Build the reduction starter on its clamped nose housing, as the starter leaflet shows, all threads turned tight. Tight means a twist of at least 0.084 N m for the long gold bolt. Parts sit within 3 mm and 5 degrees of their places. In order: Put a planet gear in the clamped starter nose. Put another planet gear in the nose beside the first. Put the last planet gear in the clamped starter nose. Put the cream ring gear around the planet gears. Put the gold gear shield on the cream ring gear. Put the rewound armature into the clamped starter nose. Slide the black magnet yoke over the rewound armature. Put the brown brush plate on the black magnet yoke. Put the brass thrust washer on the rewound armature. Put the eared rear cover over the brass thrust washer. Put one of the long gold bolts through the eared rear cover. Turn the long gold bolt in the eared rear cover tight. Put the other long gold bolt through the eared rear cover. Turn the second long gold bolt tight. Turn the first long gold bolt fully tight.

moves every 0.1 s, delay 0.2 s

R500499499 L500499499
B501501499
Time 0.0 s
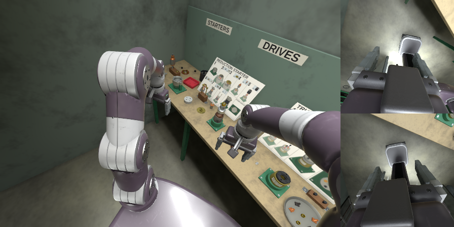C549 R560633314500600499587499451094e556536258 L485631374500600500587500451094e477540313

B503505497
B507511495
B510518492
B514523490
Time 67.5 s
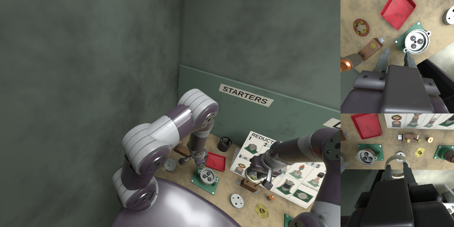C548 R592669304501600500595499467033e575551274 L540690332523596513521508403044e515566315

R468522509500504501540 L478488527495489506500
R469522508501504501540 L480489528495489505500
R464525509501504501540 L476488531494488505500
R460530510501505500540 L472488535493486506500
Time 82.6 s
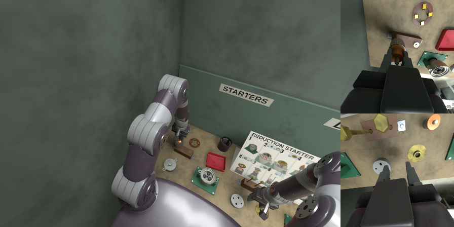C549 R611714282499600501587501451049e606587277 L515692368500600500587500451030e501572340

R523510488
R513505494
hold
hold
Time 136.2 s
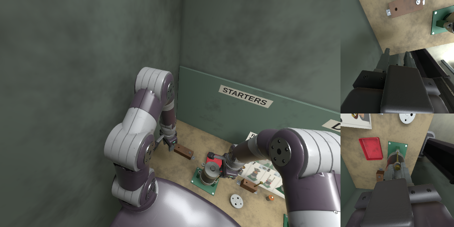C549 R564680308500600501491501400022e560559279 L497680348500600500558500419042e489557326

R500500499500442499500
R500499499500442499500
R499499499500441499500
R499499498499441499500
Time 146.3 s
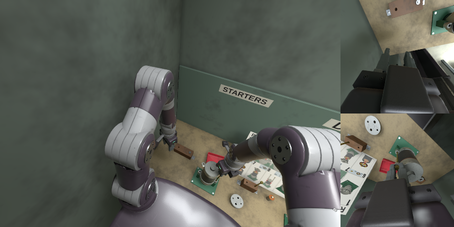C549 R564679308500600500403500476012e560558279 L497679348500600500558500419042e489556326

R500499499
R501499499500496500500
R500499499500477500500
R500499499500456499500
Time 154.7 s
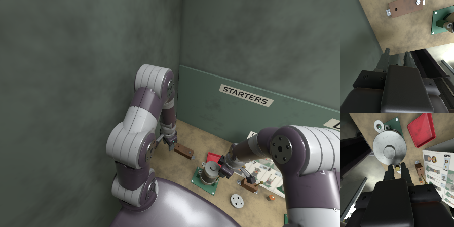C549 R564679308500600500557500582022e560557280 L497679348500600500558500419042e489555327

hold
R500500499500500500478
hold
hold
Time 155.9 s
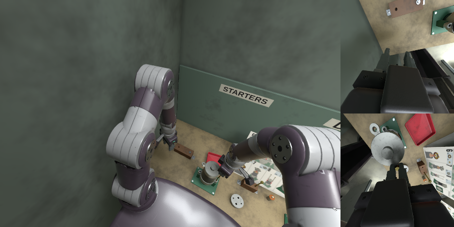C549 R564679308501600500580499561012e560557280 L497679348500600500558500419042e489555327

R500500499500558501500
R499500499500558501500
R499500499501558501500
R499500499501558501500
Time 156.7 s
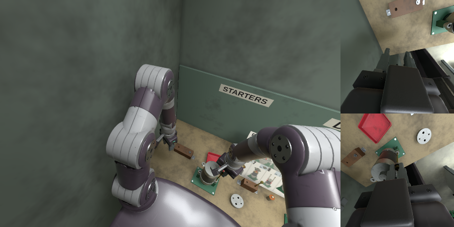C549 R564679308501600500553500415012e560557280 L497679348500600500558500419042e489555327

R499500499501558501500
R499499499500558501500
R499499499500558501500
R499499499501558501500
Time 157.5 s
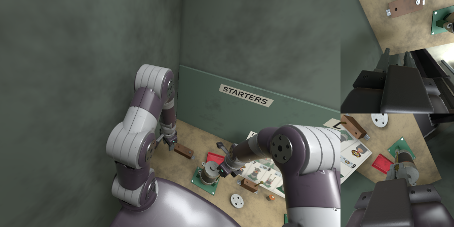C549 R564679308500600501411500455012e560557280 L497679348500600500558500419042e489555327

hold
hold
R499499500500499500510
hold
hold
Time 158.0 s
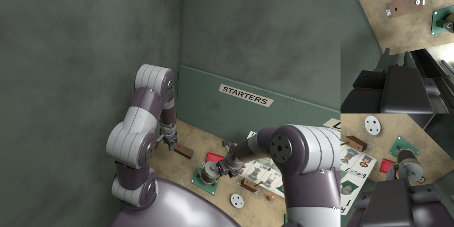C548 R564679308501600500403501476012e560557280 L497679348500600500558500419042e489555327

R500499499
R500499498501496500500e500501496 Le500500501
R500499498500477500500e500502496 Le500500502
R500499498500456500500
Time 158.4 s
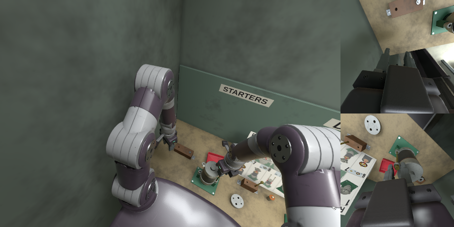C549 R564679308501600500403501475022e560557280 L497679348500600500558500419042e489555327

R500499499500444499500
R500500499500442499500
R500500499500441499500
R500499499500441499500
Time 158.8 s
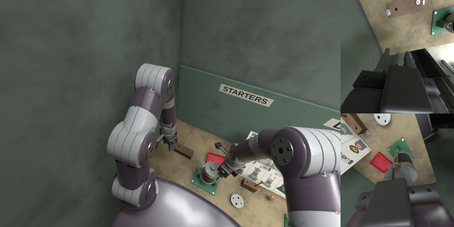C549 R564678308500600501428501431022e560557279 L497678348500600500558500419042e489555327

R500499498500441499500
R500499499499442499500
R500500499499442499500
R500500499500441499500
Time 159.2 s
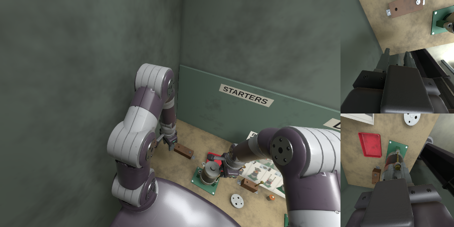C549 R564678308501600501504501400022e560557279 L497678348500600500558500419042e489555327

R500500499500441500500
R500499499500442499500
R500499498500442499500
R500499498500442499500
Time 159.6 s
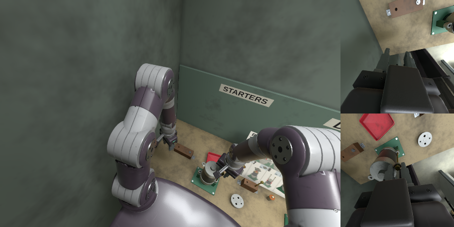C549 R564679308500600501577500436022e560557279 L497678348500600500558500419042e489555327

R500499499499441499500
R500500499499441499500
R500500499500442499500
R500499499500442499500
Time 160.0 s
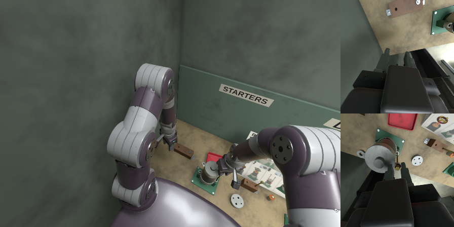C549 R564678308500600501599500514022e560557279 L497678348500600500558500419042e489555327

R500499499500442499500
R500499499500445499500
R500499499500465500500
R500499499500486500500
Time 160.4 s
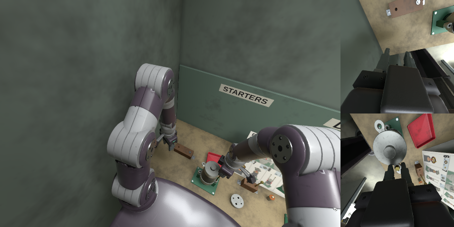C549 R564678308500600500556500583022e560557280 L497678348500600500558500419042e489555327

hold
R500500499501500500478
hold
hold
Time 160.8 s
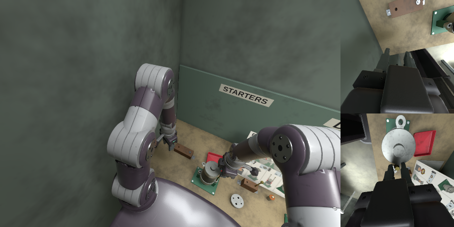C549 R564678308500600500527500596022e560557280 L497678348500600500558500419042e489555327

R500499499
R500499499500504500500
R500499499500523500500
R500499499500545500500
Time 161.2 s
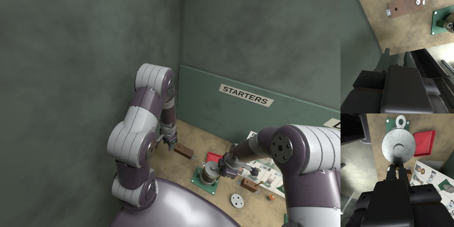C548 R564679308500600501527499596012e560557280 L497678348500600500558500419042e490555327

R500499499500556501500
R500499499500558501500
R500499499500558501500
R500499499501559501500
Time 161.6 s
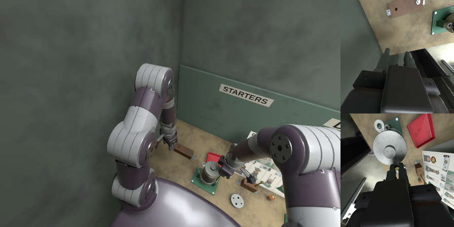C549 R564679308501600500572499570012e560557280 L497678348500600500558500419042e490555327

R499499499501559501500
R499499499501558501500
R499499499500558501500
R499499499501558501500
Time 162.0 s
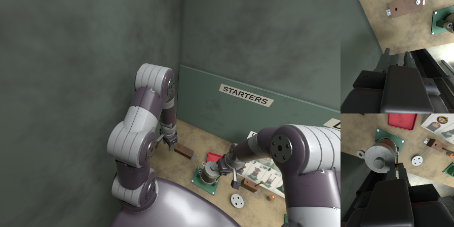C549 R564679308501600500600499493012e560557280 L497678348500600500558500419042e489555327

R499499499501559501500
R499499499501559501500
R499499499501559502500
R499499499501558502500
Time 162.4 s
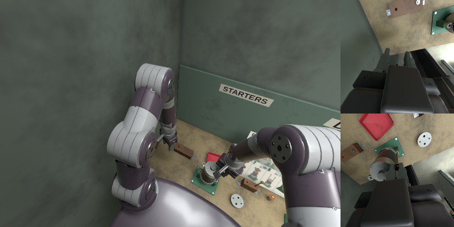C549 R564679308501600500562500422012e560557280 L497678348500600500558500419042e489555327

R499499499501558501500
R499499499500558501500
R499499499500559501500
R499499499501559501500
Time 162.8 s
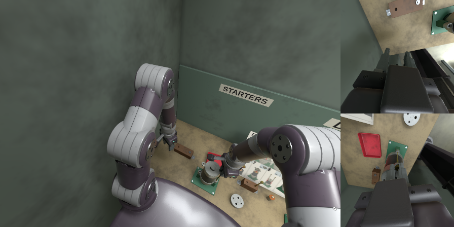C549 R564679308500600500483501401012e560557280 L497678348500600500558500419042e489555327

R499499499501558501500
R499499499501554501500
R499499499500535500500
R499499499500514500500
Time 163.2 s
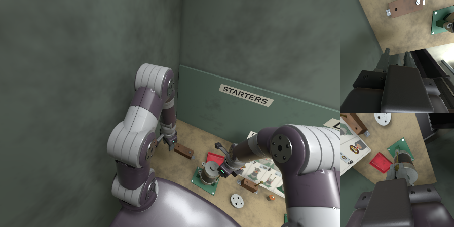C549 R564679308500600501415501447012e560557280 L497678348500600500558500419042e489555327

hold
hold
R499499499500500500510
hold
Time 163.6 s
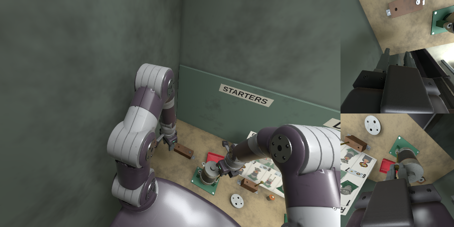C549 R564679308501600500403501476012e560557280 L497678348500600500558500419042e489555327

hold
R500499499
R501499499500496500500
R501499499500476500500
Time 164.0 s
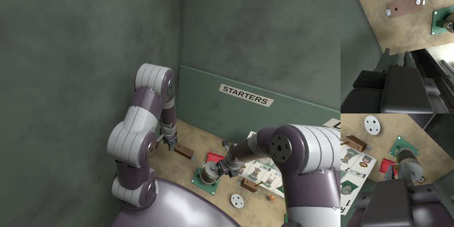C549 R564679308501600500403501476022e560557280 L497678348500600500558500419042e490555327

R500499499500455500500
R499499499500444499500
R499499499500442499500
R500499499500441499500
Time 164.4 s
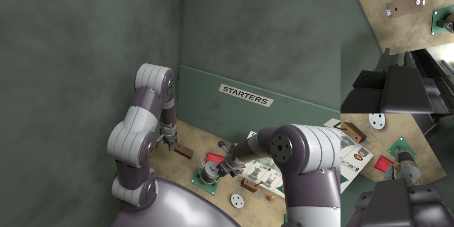C549 R564678308500600500416500446022e560557280 L497678348500600500558500419042e489555327

R500500498500441500500
R500500498499442499500
R500499498499442499500
R500499499500442499500
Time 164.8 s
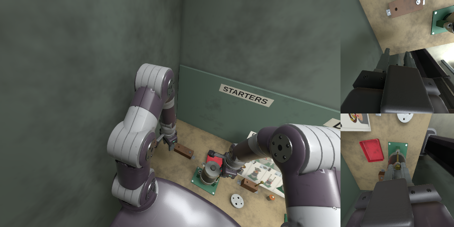C549 R564678309500600501483501401022e560557280 L497678348500600500558500419042e490555327

R500500499500441500500
R500500499500441499500
R500499499500442499500
R500499498500442499500
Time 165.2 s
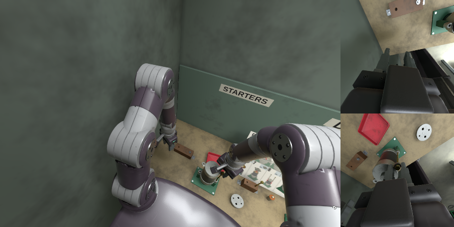C549 R564679308500600501562500421022e560557280 L497678348500600500558500419042e489555327

R500499499500441499500
R500499499500441499500
R500499499500442499500
R500499499499442499500
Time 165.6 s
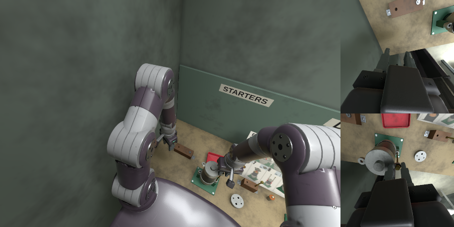C549 R564678308500600501600500493022e560557280 L497678348500600500558500419042e489555327

R500500499500442499500
R500500499500441499500
R500499498500445499500
R500499499500465499500
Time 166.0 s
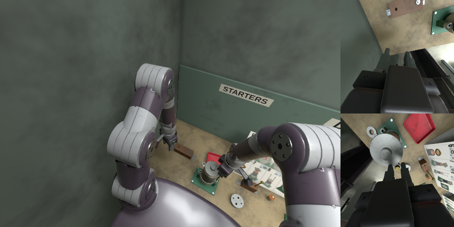C549 R564678309500600500572500570022e560557280 L497678348500600500558500419042e489555327

R500499499500486500500
hold
R500499499500500500478
hold
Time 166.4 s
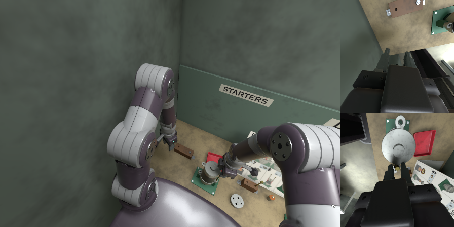C549 R564678308500600500527500596022e560557281 L497678348500600500558500419042e489555327

hold
hold
R500500499500504500500
R500500499501524500500
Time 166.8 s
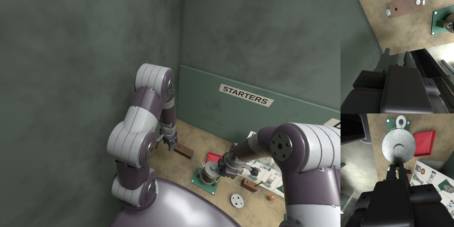C549 R564678308500600500527500596012e560557281 L497678348500600500558500419042e489555327

R500500499501545500500
R500500499500556501500
R500500499500558501500
R500500499501558501500
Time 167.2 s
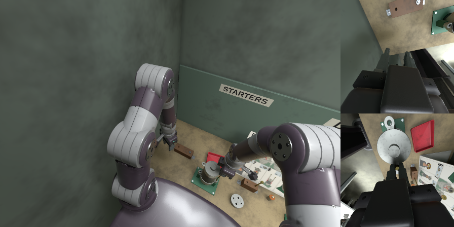C549 R564678308501600501556499583012e560557281 L497678348500600500558500419042e490555327

R500500499501558501500
R500500499501559501500
R499500499500559501500
R499500499500558501500
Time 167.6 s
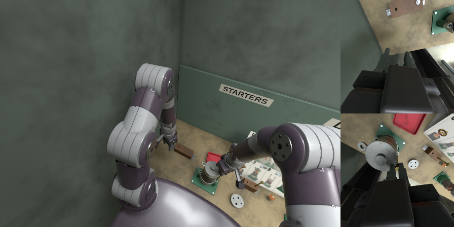C549 R564678309501600501599499515012e560557281 L497678348500600500558500419042e489555327

R499500499501558502500
R499500499501559501500
R499500499501559501500
R499500499500558501500
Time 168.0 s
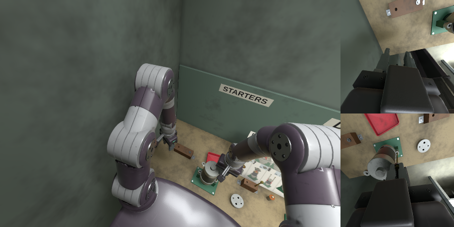C549 R564679309501600500577500437012e560557281 L497678348500600500558500419042e489555327

R499500499501558501500
R499500499501559501500
R499500499501559501500
R499500499501559501500
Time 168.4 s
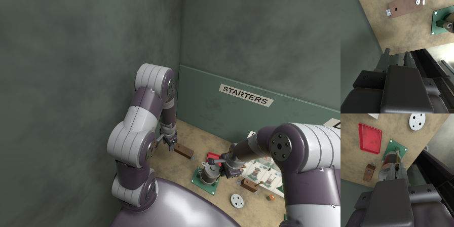C549 R564679308501600500504500400012e560557281 L497678348500600500558500419042e489555327

R499499499501558501500
R499499499501558501500
R499499499501555501500
R499499500501535501500
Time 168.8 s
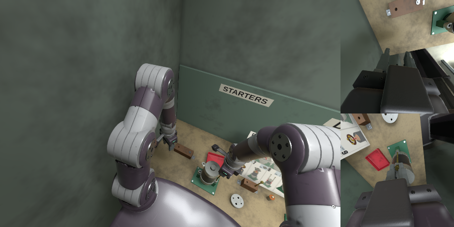C549 R564679308501600500428501430012e560557280 L497678348500600500558500419042e489555327

R499499500500514501500
hold
hold
R499499500501499500514
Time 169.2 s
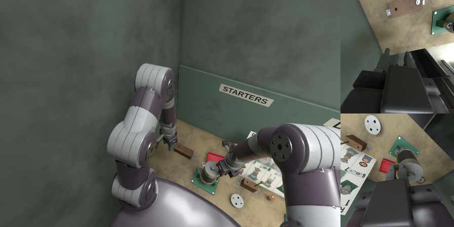C548 R564679308500600500403500475012e560557280 L497678348500600500558500419042e489555327

hold
hold
R500499498500500500500
R501497498
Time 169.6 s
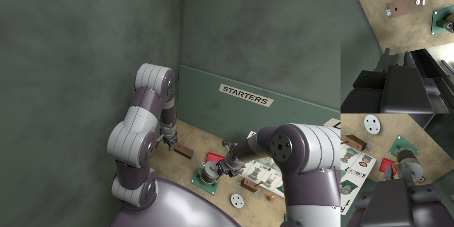C549 R564679309500600501403500475026e560557280 L497678348500600500558500419042e489555327

R503488498
R506480498500499500500
R512482498500493500500
R517491497500487500500
